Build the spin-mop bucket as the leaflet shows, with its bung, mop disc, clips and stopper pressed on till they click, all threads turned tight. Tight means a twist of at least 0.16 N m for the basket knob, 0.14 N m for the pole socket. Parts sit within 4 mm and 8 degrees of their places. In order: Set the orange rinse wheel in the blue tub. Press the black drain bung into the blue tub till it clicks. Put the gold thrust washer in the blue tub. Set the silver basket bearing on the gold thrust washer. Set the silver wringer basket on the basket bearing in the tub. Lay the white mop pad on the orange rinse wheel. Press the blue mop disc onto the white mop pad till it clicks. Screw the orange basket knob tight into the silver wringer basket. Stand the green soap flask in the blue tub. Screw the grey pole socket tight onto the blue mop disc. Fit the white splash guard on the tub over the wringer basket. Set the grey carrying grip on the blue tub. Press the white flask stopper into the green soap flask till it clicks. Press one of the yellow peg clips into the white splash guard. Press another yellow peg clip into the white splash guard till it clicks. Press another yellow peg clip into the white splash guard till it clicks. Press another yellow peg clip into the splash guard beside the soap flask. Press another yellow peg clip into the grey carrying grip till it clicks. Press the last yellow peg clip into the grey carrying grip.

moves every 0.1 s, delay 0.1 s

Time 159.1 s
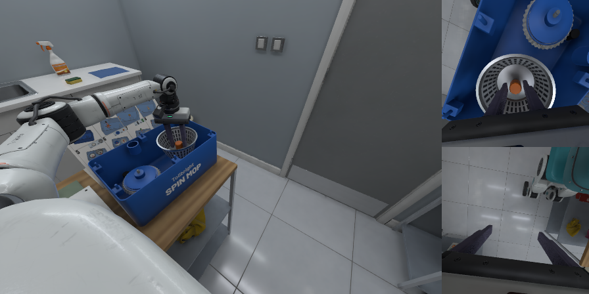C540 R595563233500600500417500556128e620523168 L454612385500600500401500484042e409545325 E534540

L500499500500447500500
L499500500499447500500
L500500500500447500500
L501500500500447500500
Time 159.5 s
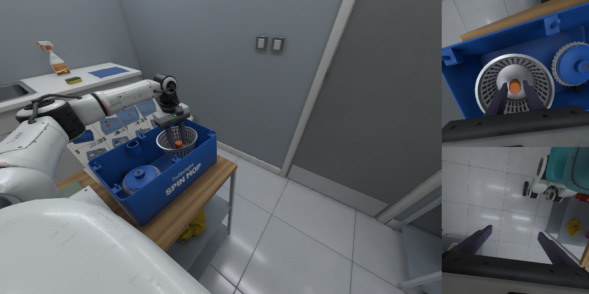C540 R595563233500600500417500556128e620523168 L454612385500600500444500417042e409545325 E534540

L500500500500447499500
L500501500500447499500
L500500500500447500500
L500500500500447500500
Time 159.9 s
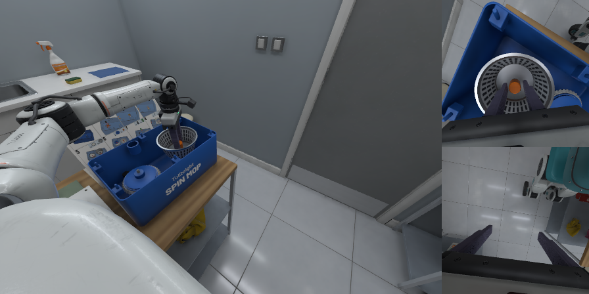C540 R595563233500600500417500556128e620523168 L455612385500600500522500402042e409546325 E534540

L500500500500447500500
L500500500500447500500
L500500500500447500500
L500500500500447500500
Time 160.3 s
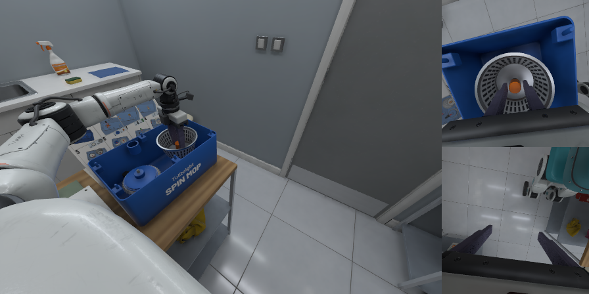C540 R595563233500600500417500556128e620523168 L454612385500600500586500449042e409547325 E534540

L500500500500447500500
L500500500500447500500
L500500500500447499500e500497501
L500500500500447499500
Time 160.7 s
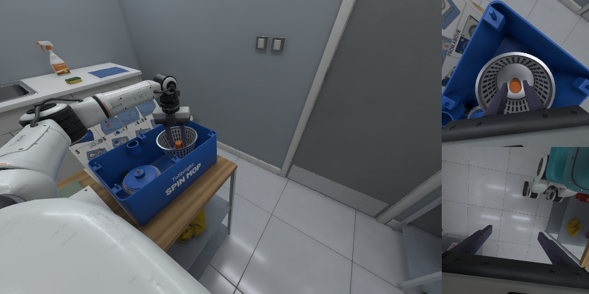C540 R595563233500600500417500556128e620523168 L455612385500600500596499527042e409547325 E534540

L500500500500447500500
L500500500499447500500
L500500500499447500500
L500500500500447500500
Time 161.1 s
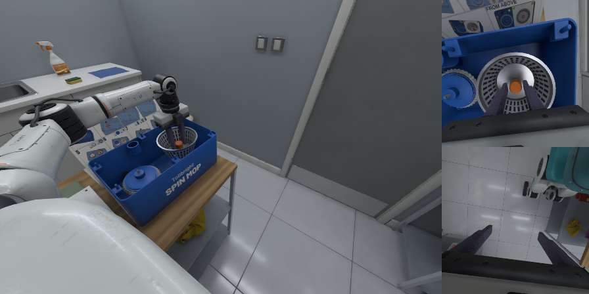C540 R595563233500600500417500556128e620523168 L454612385501600500546500589042e409547325 E534540

L500500500500447500500
L500500500500447500500
L500500500500447500500
L501500500500449500500
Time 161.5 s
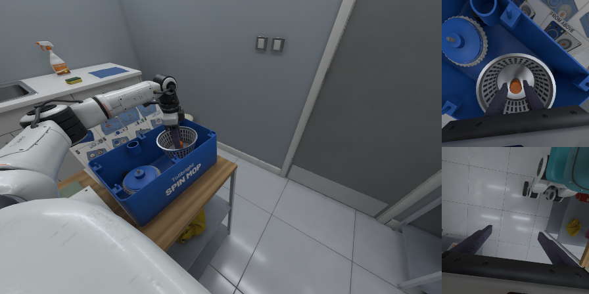C540 R595563233500600500417500556128e620523168 L454612385500600501467500594042e409548325 E534540

L500500500499465500500
hold
L500500500500498500500
hold
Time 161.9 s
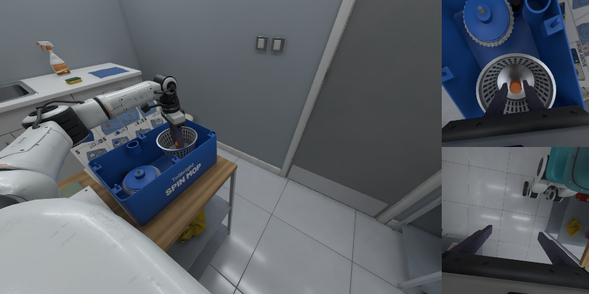C540 R595563233500600500417500556128e620523168 L455612385500600500440500580042e410548325 E534540

hold
L500500500500500500483
hold
hold
hold
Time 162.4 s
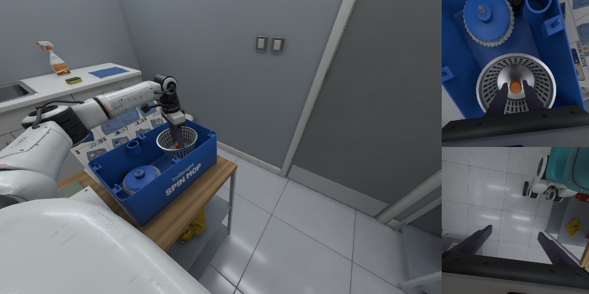C540 R595563233500600500417500556128e620523168 L454612385500600500439500580031e410548325 E534540

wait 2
L500500500500501500492
L500500499500507500500
L500501499500515500500
L500501499500529500500
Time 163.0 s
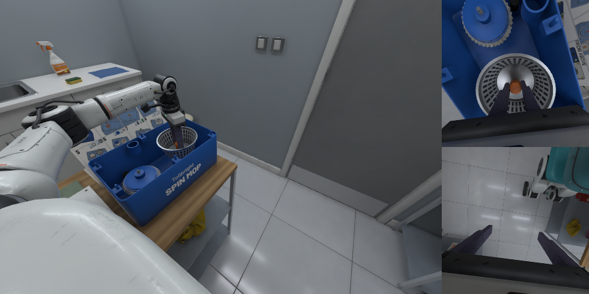C540 R595563233500600500417500556128e620523168 L454612385500600500446500584031e409548325 E534540

L500501499500544500500
L500501499500552500500
L500501499500554500500
L500501499500554500500e499496500
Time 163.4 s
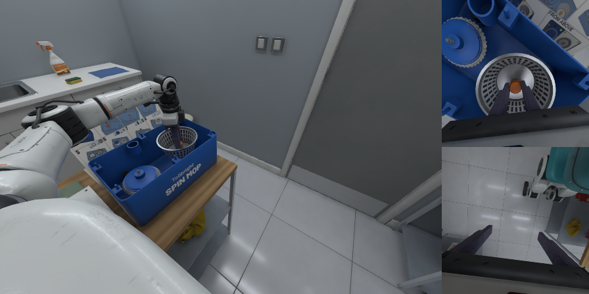C540 R595563233500600500417500556128e620523168 L454612386500600500509500600031e410548325 E534540

L500501499500553500500
L500501499500553500500
L500501499500554500500
L500501499500554500500
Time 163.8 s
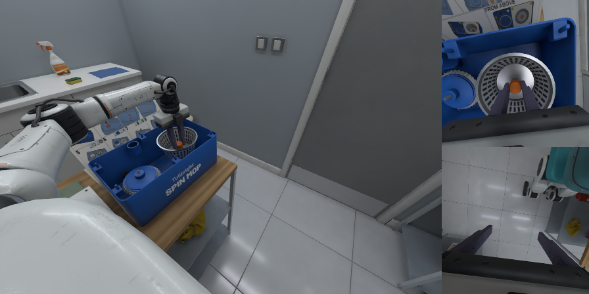C540 R595563233500600500417500556128e620523168 L454613386500600500579500562031e410547325 E534540

L500501499501554500500
L500501499500554500500
L500501499500554500500
L500501499500553500500
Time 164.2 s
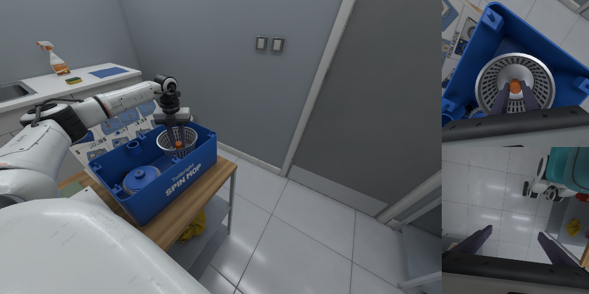C540 R595563233500600500417500556128e620523168 L455613386500600500599500485031e409547325 E534540

L500501499500553500500
L500501499500553500500
L500501499500553500500
L500501499500553500500
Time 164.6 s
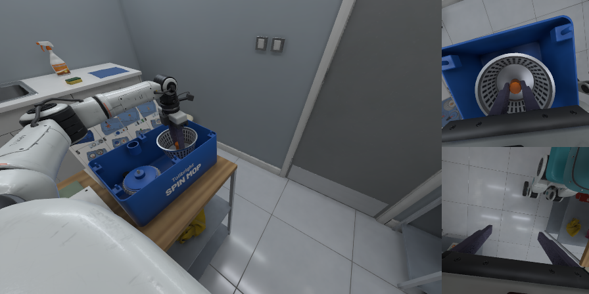C540 R595563233500600500417500556128e620523168 L455613386501600500557500418031e409547325 E534540

L500501499500553500500
L499501499500553500500
L499500499500553500500e499497500
L499500499501553500500
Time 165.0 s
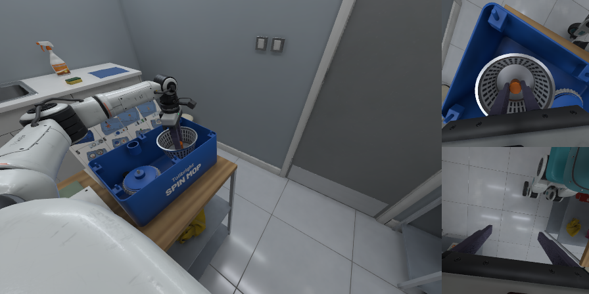C540 R595563233500600500417500556128e620523168 L455613385501600500479500402031e409547325 E534540

L500500499501553500500
L500500499501553500500
L500500500501554500500
L500500500501554500500
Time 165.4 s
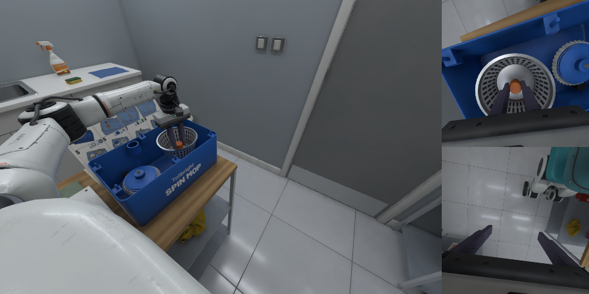C540 R595563233500600500417500556128e620523168 L455613385500600500415500448031e409546325 E534540

L500500500500553500500
L500500500500553500500
L500500500501552500500
L500500500500535500500
